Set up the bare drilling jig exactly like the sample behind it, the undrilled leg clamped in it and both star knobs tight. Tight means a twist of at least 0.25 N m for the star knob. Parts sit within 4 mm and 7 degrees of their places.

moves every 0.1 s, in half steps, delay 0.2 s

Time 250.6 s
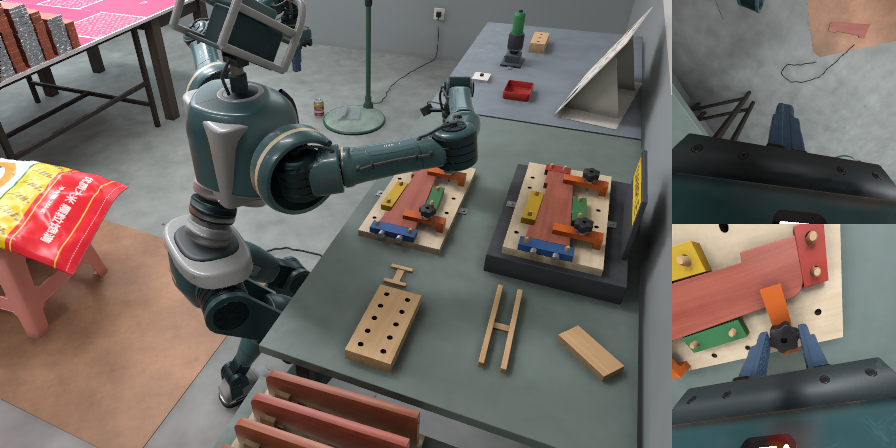C537 R565688566500600499552501585037e550629493 L459652656500600500434500575000e390627657

R500500497501618501500
R500500497501618501500e498488496
R500500497499616501500
R500500497499616501500
R500500497499616501500
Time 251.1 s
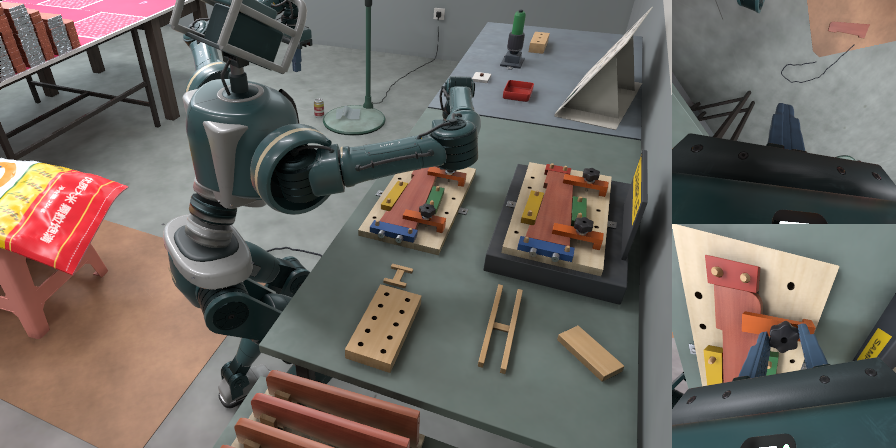C537 R565688566500600500600500492037e550628493 L459652656500600500434500575000e390627657

R500500497499616501500
R500500497500616503500
R499500499500616503500
R499500499500614500500e497484500
R499500499500614500500
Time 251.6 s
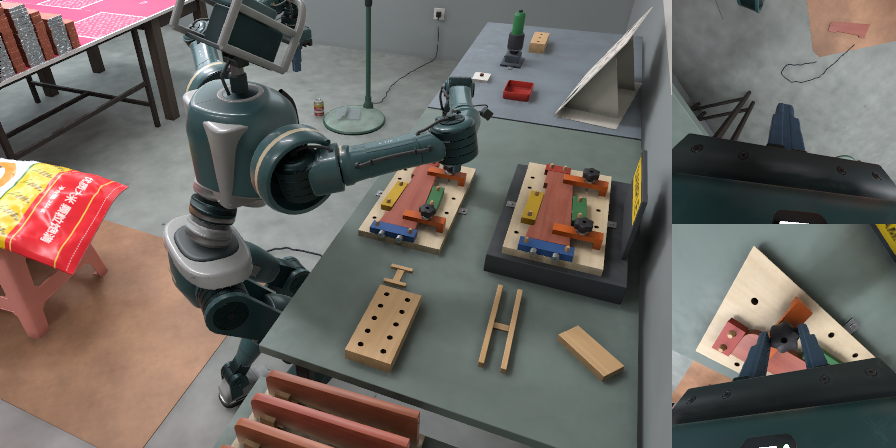C537 R565688566500600499539499408037e550626493 L459652656500600500434500575000e390627657

R499500499501614501500
R499500499501616501500
R500500500501616501500
R500500500501610501500
R500500500500592500500e496486504
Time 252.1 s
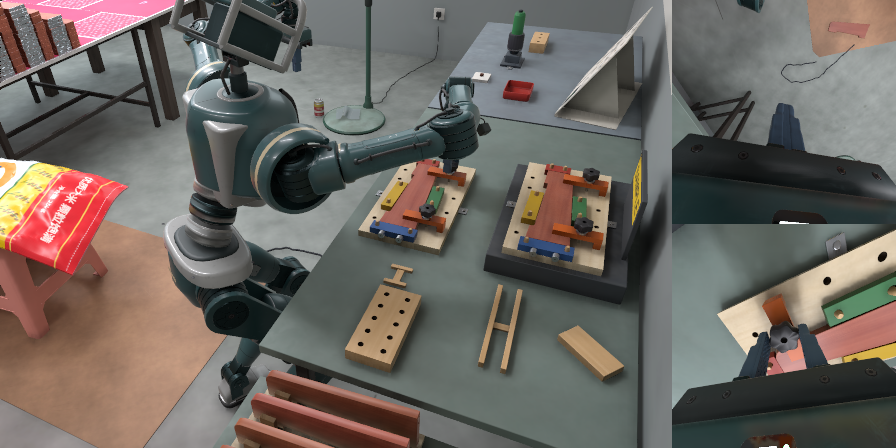C537 R565688566501600499436500423037e549623493 L459652656500600500434500575000e390626657

R500500500500570500500
R500500500500538500500
R500500500500512500500
hold
hold
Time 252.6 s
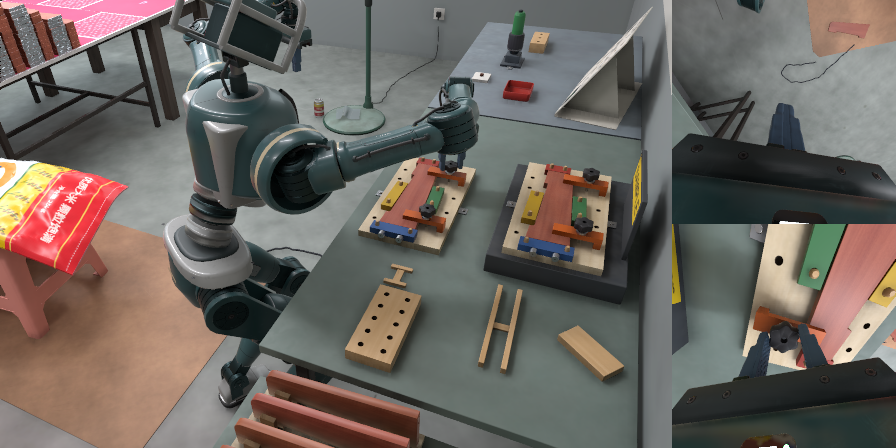C537 R565688566501600499401500487037e549620494 L459652656500600500434500575000e390627657

R500500500500474500510
R500500500500442500500
R500500500500416500500
R500500500500396500500
R500500500500388500500
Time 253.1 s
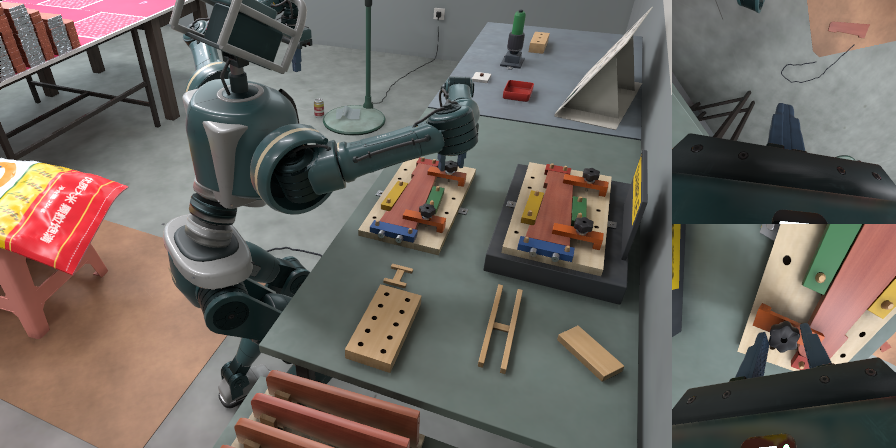C537 R565688566501600499405500467047e549621494 L459652656500600500434500575000e390626657

R500500500500386500500
R500500500500386500500e501506499
R500500500501384499500
R500500500501384499500
R500502500500386500500
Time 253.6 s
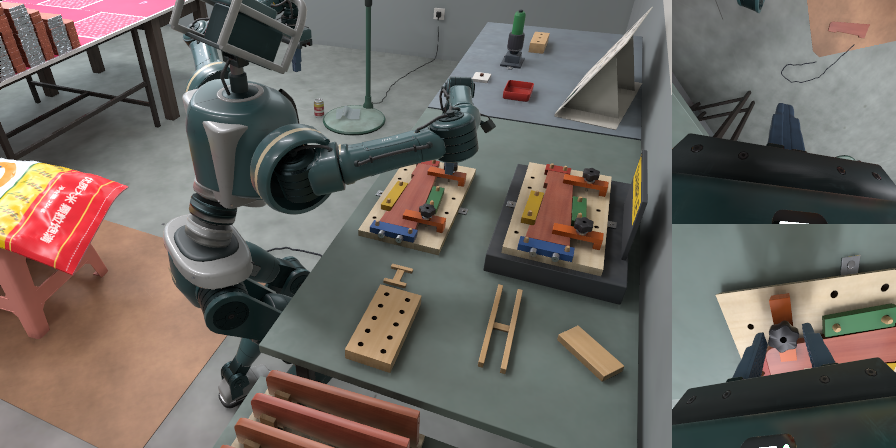C537 R565688566500600499480499402047e550624493 L459652656500600500434500575000e390626657

R500500500500386500500
R500500500499386499500e500504500
R500500500500386500500
R500500500500386500500
R501500499500386500500
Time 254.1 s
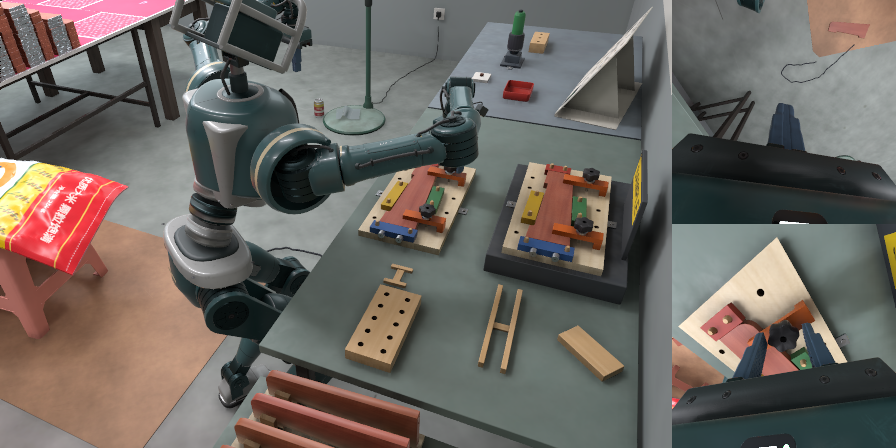C537 R565688566500600499578500438047e550627493 L459652656500600500434500575000e390626657

R500500500500384500500
R500500500500384500500e500502500
R500500500500386500500
R500500500500386500500
R500500500500386500500
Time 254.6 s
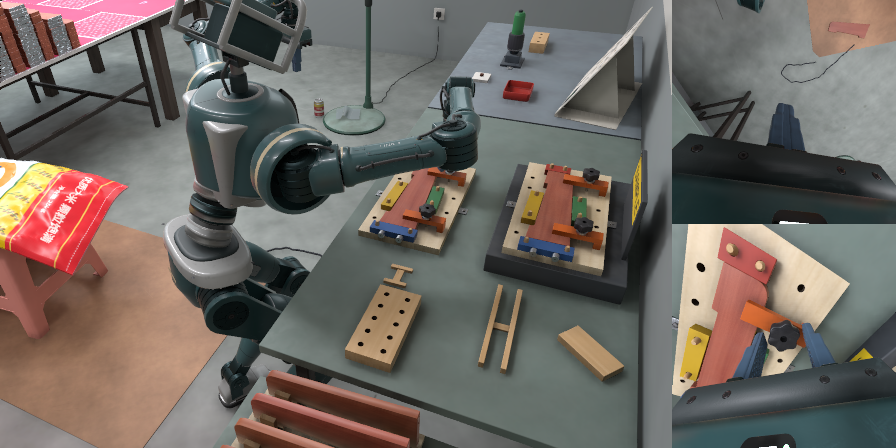C537 R565688565500600498591501541047e550629493 L459652656500600500434500575000e390627657

R500500500500386500500
R500500500500386500500e500500500
R500500500500384500500
R500500500500388500500
R500500500500408500500
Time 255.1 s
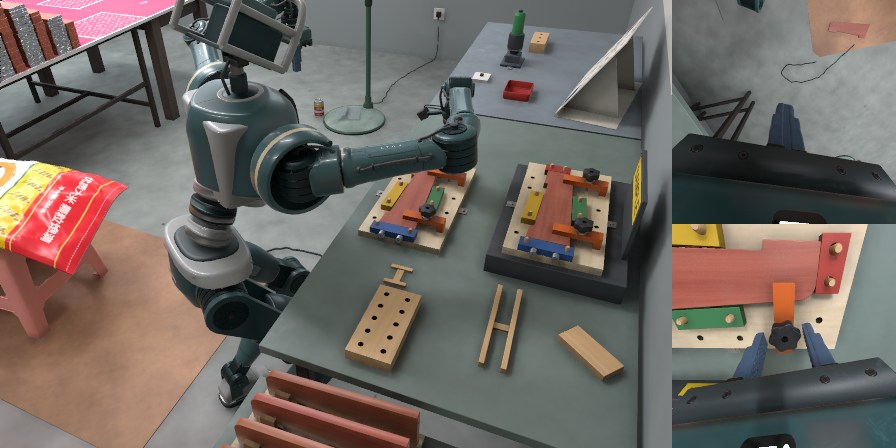C537 R565688565500600498506502600047e551630493 L459651656500600500434500575000e390626657

R500500500500436500460
R500500500500488500460
R500500500500542500460
R501500499500582500462
R501500499500606500500e499488501
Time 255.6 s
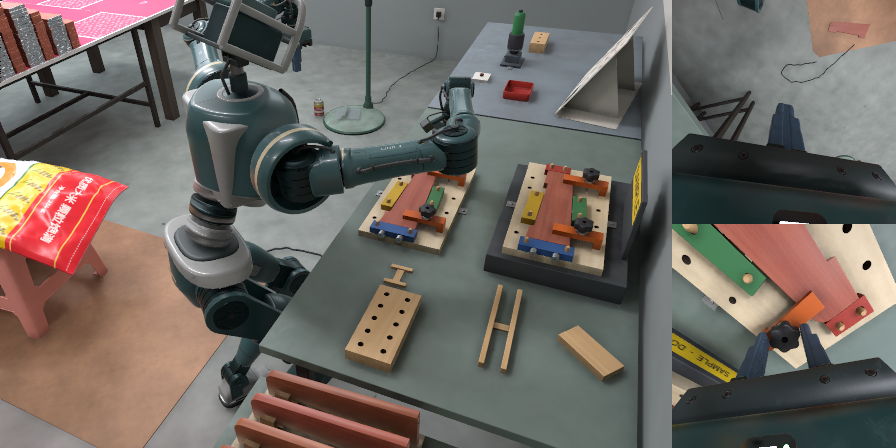C537 R565688566500600499443501582038e551631493 L459652656500600500434500575000e390626657

R501500499500614500500
R501500499500616500500
R501500499500616500500
R501500499500616500500
R501500499500616500500
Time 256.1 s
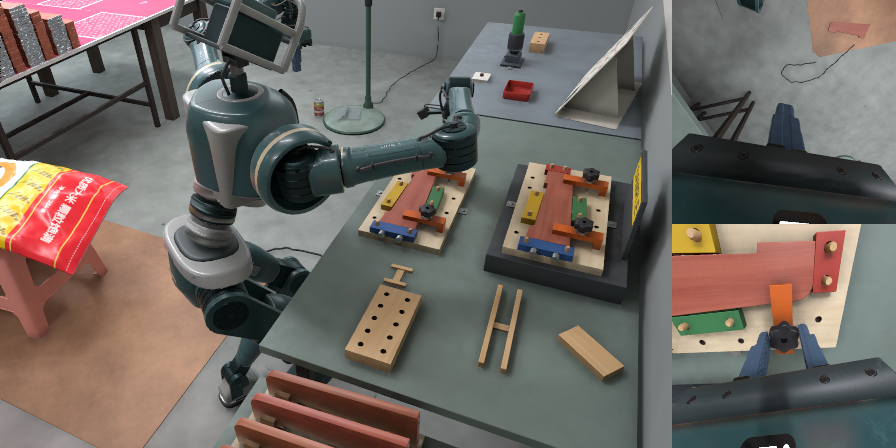C537 R565688566500600499533501595037e550630493 L459652656500600500434500575000e390627657

R501500499500616500500
R500500497501616501500
R500500497501616501500e499486499
R500500497500616503500
R500500497499612501500
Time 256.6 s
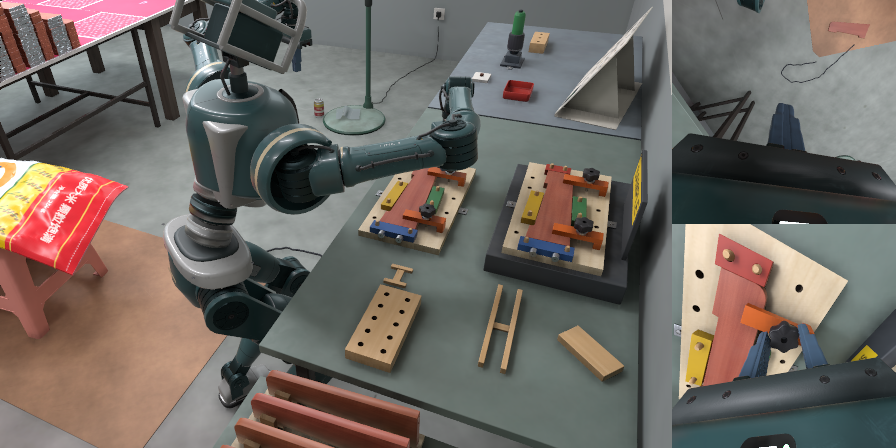C537 R565688566500600499599500515037e550629493 L459652656500600500434500575000e390627657

R500500497500594503500
R500500497500576503500
R500500497500568503500
R499500499501566501500
R499500499501564501500
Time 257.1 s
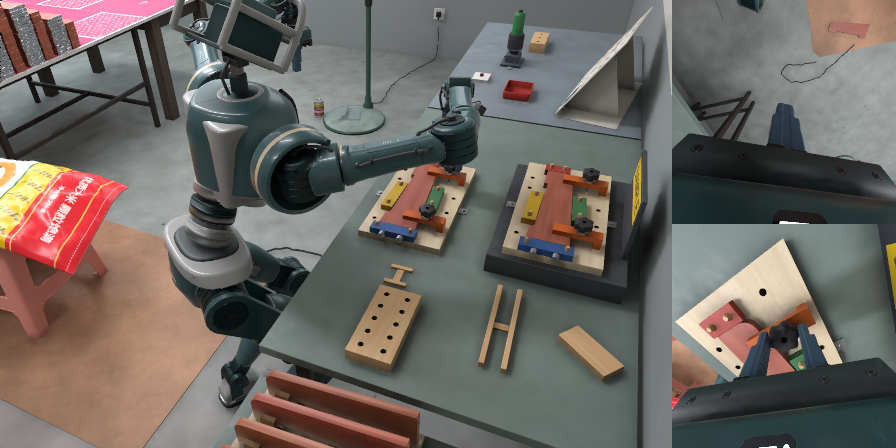C537 R565688566500600499571499429037e550626493 L459652656500600500434500575000e390627657

R499500499501562501500
R499500499501548501500
R499500499501532501500
R499500499501526501500
R500500500500494500500
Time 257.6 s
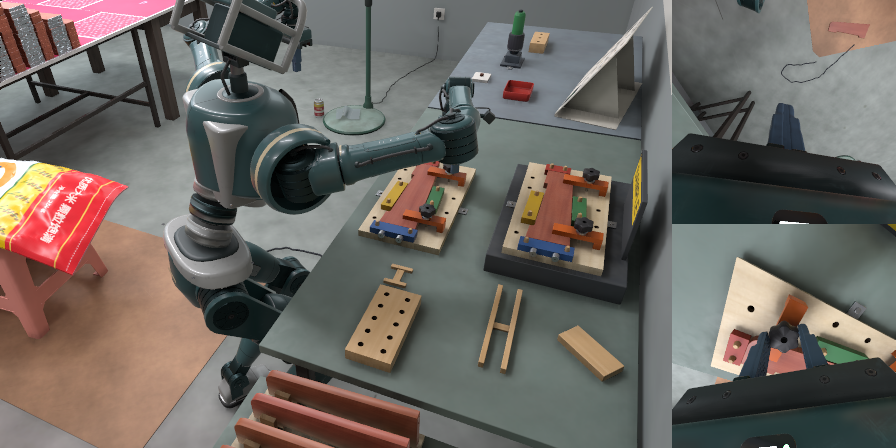C537 R565688566501600499524499403037e550626493 L459652656500600500434500575000e390627657

hold
hold
hold
hold
R500500500500510500500
R500500500500520500500
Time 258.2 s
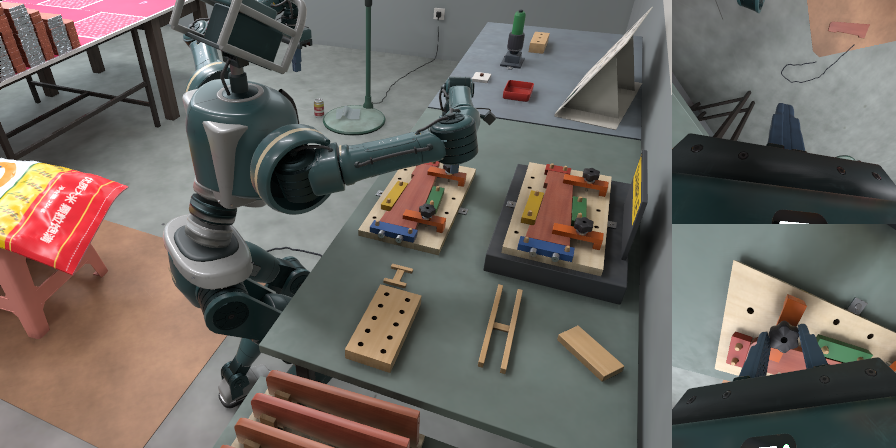C537 R565688566501600499522499402037e550626493 L459652656500600500434500575000e390627657

R500500500500528500500
R500500500500528500500
R500500500500518500500
R500500500500510500500
hold
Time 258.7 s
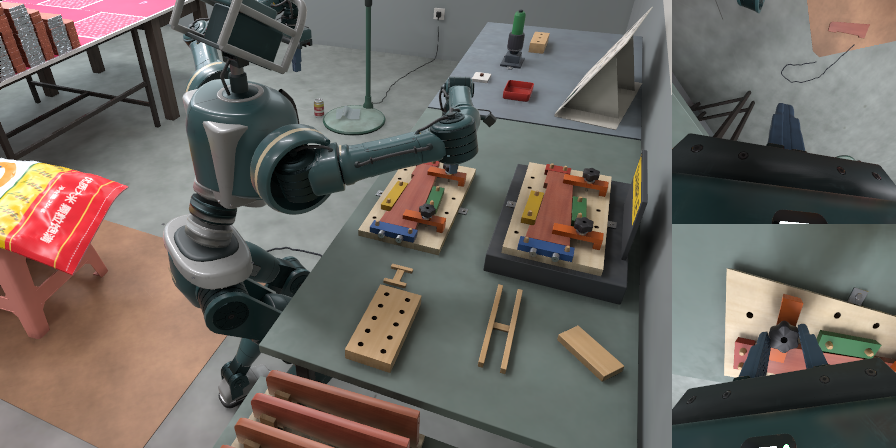C537 R565688566501600499506499400037e550625493 L459652656500600500434500575000e390627657

hold
R500500500500504500513
hold
hold
hold
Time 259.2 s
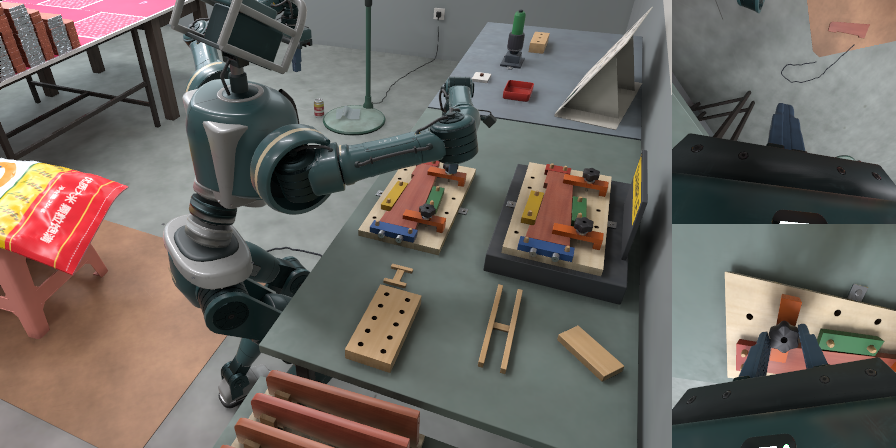C537 R565688566501600499503499400037e550625493 L459652656500600500434500575000e390627657

R500496500
R500480500
R499458499
R497430497
R493410493
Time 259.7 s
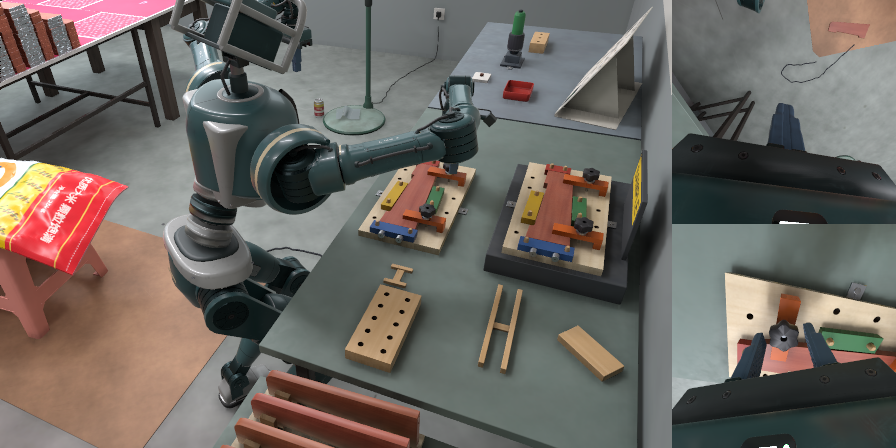C537 R566686566501600499502499400050e550625493 L459652656500600500434500575000e390627657

R483400486
R477402481501498501500
R477422481
R481450485
R488476492
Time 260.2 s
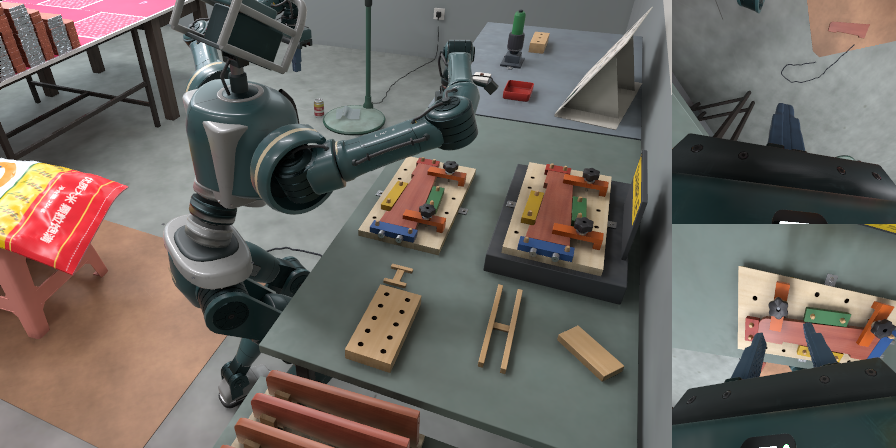C537 R562662563501600500502500400050e547615490 L459652656500600500434500575000e390627657

hold
hold
hold
L500500500500500500540
L500500500500500500540
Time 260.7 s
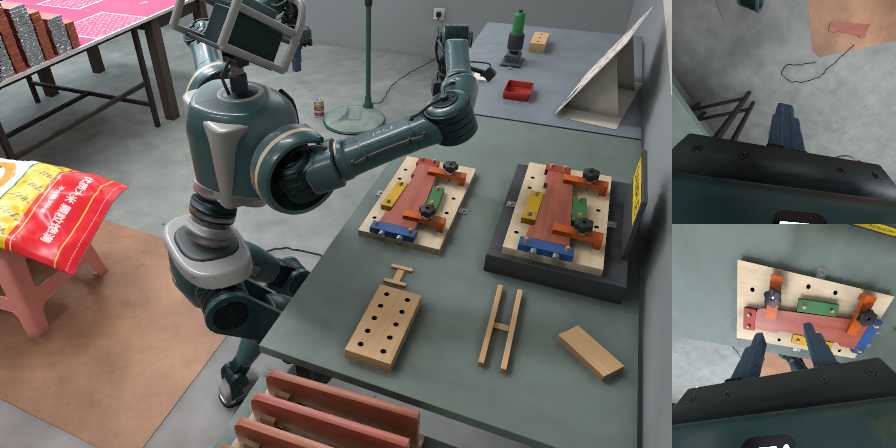C537 R560655561500600500503500400050e546612488 L459652656500600500434500575000e390627657

L500500500500500500540
L500500500500500500540
L500500500500500500540
L500500500500500500534
hold
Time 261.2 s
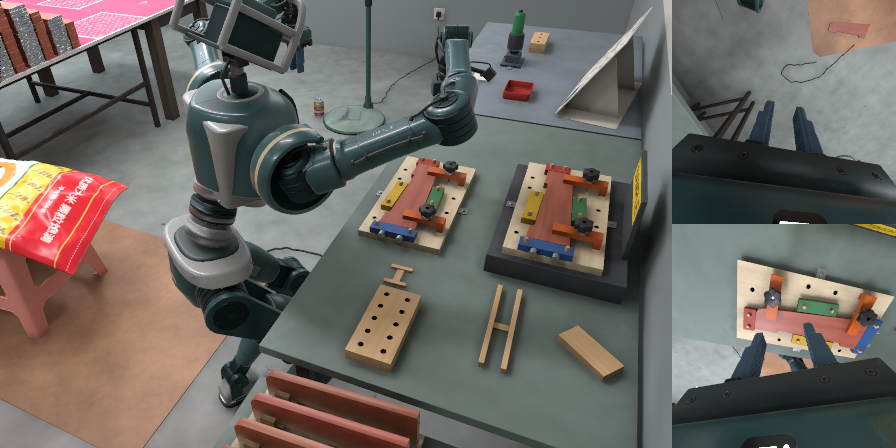C537 R560656561500600500503500400050e546612488 L459652656500600500434500575031e390627657

hold
hold
hold
hold
hold
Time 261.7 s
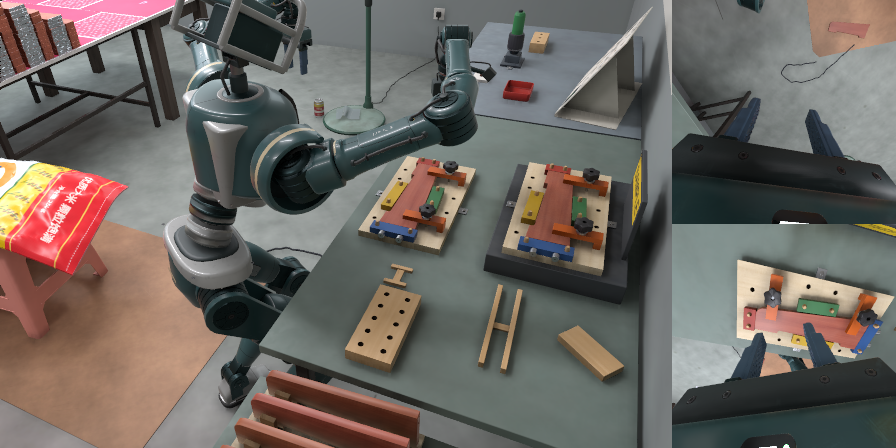C537 R560656561500600500503500400050e546612488 L459652656500600500434500575060e390627657

hold
hold
hold
hold
hold
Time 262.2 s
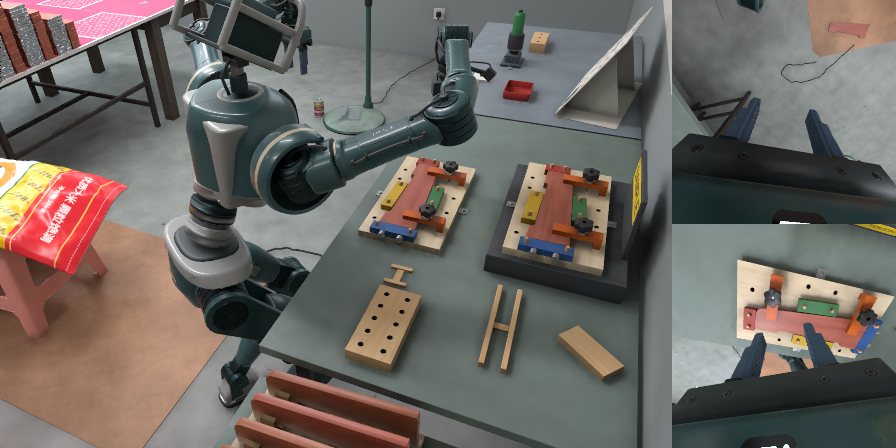C537 R560656561500600500503500400050e546612488 L459652656500600500434500575060e390627657

done
